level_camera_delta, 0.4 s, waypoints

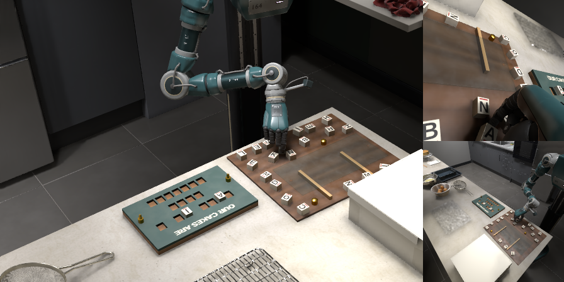R 135 1236 1739, 1 100 -1, -6 -1 -100, 14, tips 15 26 125, 15 67 126, 6 43 74, -10 41 66, -22 39 59. Base. Camera 1268, -4 57 82, 100 7 0

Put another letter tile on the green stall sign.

R494463494500499501486t501512497i502487496m500500497r500500497l501501497 B500500500
